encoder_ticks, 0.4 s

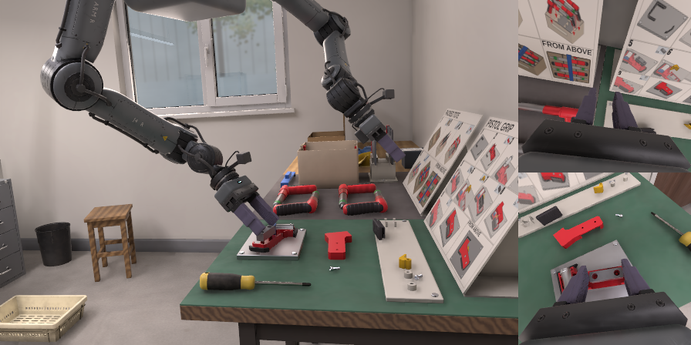R joints -24 14 -65 85 59 -18 -160, 196 -62 64, 71 -1 -70, -1 -100 -1, 59. L joints 42 53 -100 109 9 -66 -79, 431 253 177, 62 17 -77, 27 -96 0, 31. Torso joints 648. Base. Camera 638 -922 350, -46 87 -17, 89 45 -6
1777,2207,1309,3020,2717,1846,224,59,2525,2649,910,3288,2154,1299,1145,31,648,0,0,2048

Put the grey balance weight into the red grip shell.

1786,2194,1314,2973,2701,1861,253,53,2525,2649,910,3288,2154,1300,1145,31,648,0,0,2048
